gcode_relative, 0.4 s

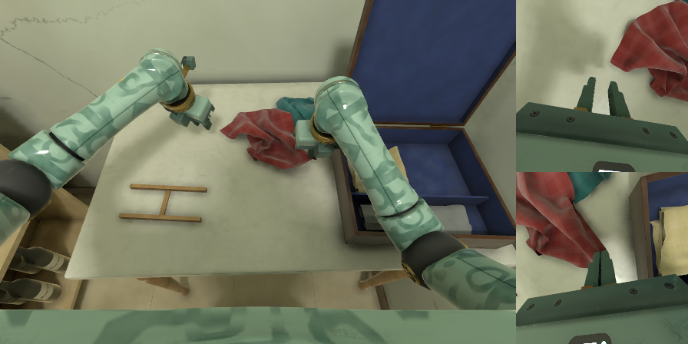R 497 -135 76, 26 -1 -97, -1 -100 1, 1. L 590 148 79, 32 -15 -94, -43 -90 0, 23. Base. Head 0 58. Camera 132 0 567, 53 0 -85, 0 -100 0

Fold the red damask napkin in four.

T1 G91 G1 X-0.5 Y0.0 Z-0.6 A0.0 B0.0 C0.0 S3.3
